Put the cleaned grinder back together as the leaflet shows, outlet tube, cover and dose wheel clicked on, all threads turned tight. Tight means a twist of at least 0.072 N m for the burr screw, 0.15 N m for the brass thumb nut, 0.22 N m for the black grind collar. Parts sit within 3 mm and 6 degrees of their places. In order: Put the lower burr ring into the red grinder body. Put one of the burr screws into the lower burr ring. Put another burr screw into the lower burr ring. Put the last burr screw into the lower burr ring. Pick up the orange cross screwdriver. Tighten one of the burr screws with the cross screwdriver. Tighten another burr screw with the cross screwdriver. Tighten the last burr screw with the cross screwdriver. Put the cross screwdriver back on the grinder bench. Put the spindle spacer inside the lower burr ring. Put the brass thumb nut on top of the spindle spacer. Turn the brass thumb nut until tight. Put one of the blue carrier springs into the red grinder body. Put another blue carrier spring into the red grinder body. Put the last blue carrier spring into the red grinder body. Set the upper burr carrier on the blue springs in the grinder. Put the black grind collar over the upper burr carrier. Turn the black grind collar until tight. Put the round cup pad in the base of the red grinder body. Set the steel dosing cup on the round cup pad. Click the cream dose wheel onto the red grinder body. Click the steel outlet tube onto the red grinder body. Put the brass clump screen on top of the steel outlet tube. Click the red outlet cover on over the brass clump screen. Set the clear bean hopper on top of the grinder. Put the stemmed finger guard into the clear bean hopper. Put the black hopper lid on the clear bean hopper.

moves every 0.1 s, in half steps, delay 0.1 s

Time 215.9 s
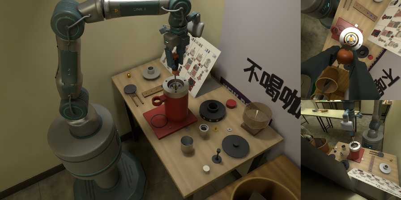C547 R513655446500600501578500562031e419590432

R498500499
R499500494501526498500
R499500489500572500500
R498500486500584500500
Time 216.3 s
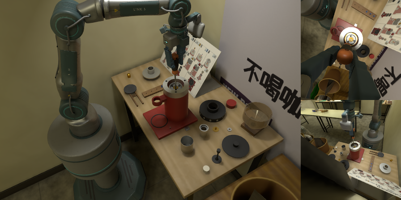C547 R513655445500600501590499545031e419590431

R497500492500552500500
hold
hold
hold
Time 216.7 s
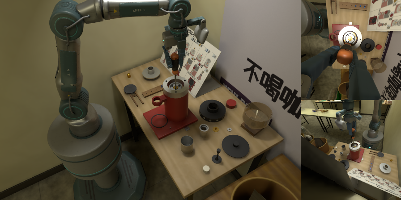C547 R513655444500600501597499523031e419590431

R494500492500548500500
R491500488500590500500
R491500489500578500500
hold
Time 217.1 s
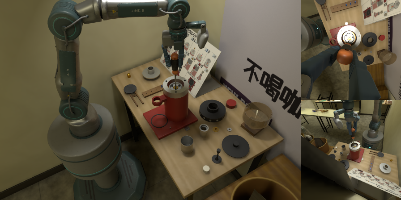C547 R512655443501600502598499481031e417589431

R498500500498506500500
hold
hold
hold
R492500494500548500500
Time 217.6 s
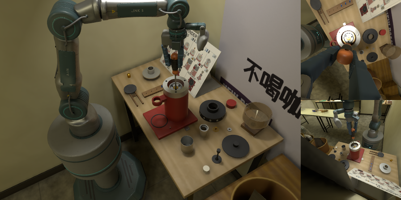C547 R512655443501600501598499478031e417589431

R488500491500590500500
R487500492500576500500
R494500497498532501500
R497500500
